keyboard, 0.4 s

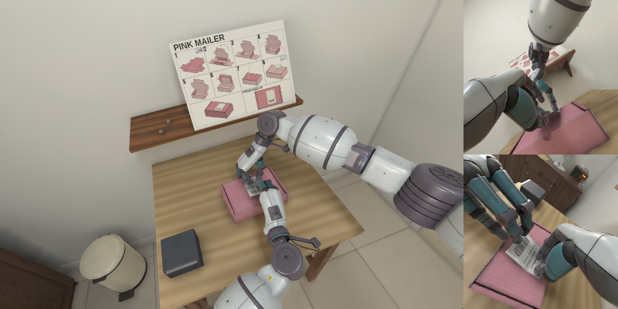R 20 678 526, 13 99 5, -94 14 -32, 14, tips 21 41 153, 30 75 156, 6 76 156. L 50 643 426, -19 60 78, 14 80 -59, 32, tips 21 -32 153, 30 -84 155, 6 -84 154. Base. Camera 1551, -8 71 70, 99 11 0

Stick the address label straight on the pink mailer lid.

R> r1 s1 z15 L> a31 r15 s31 k10 l8 z8 thumb 0 3 0 index 0 -3 0 middle 0 -2 0
